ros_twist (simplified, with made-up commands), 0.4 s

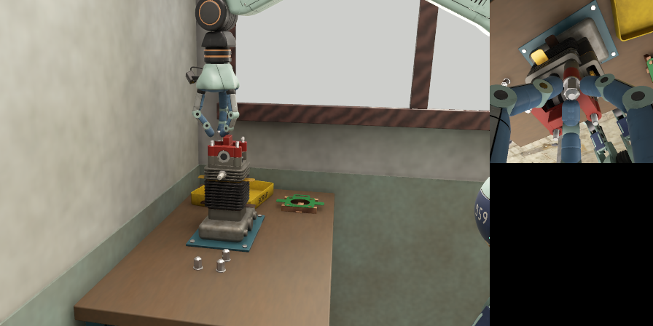R 606 -202 234, -1 0 -100, -94 -34 1, 17, tips 0 -18 146, 15 9 147, -13 7 145. Base. Camera 520 792 411, 2 -97 -25, -100 -3 1

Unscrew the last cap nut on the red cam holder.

twist: {linear: {x: 0.000, y: 0.000, z: 0.000}, angular: {x: 0.00, y: 0.00, z: 0.00}}
gripper: {position: 0.008}
thumb: {thumb_x: 0.000, thumb_y: 0.015, thumb_z: 0.000}
index: {index_x: -0.013, index_y: -0.008, index_z: 0.000}
middle: {middle_x: 0.011, middle_y: -0.008, middle_z: 0.001}
cmd_vel: {linear: {x: 0.000, y: 0.000}, angular: {z: 0.000}}
